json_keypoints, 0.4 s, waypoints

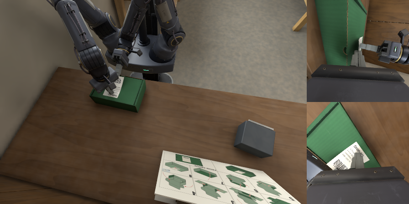R 455 -39 933, 0 0 -100, 84 -54 0, 0. L 369 -35 940, 94 -3 -34, 34 -1 94, 0. Base. Camera 776 260 1548, -44 -12 -89, -20 98 -4
{"right": {"points": [454.5, -39.2, 1052.5, 446.7, -33.3, 932.5, 463.5, -44.2, 932.6]}, "left": {"points": [256.6, -30.6, 981.0, 372.8, -34.7, 949.5, 365.9, -34.5, 930.6]}, "base": [0.0, 0.0, 0.000]}

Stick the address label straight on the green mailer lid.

{"right": {"points": [455.4, -39.2, 1047.5, 446.6, -34.2, 927.5, 463.3, -45.1, 927.5]}, "left": {"points": [255.6, -30.4, 981.8, 374.4, -34.7, 957.5, 362.3, -34.5, 924.1]}, "base": [0.0, 0.0, -0.001]}
